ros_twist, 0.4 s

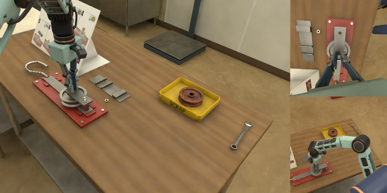R 467 265 85, 0 0 -100, -94 -34 0, 12. Base. Camera 129 -385 619, 58 51 -63, 69 -72 6

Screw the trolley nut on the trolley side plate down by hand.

twist: {linear: {x: -0.001, y: -0.001, z: -0.002}, angular: {x: -0.01, y: 0.00, z: -2.19}}
gripper: {position: 0.000}
cmd_vel: {linear: {x: 0.000, y: 0.000}, angular: {z: 0.000}}
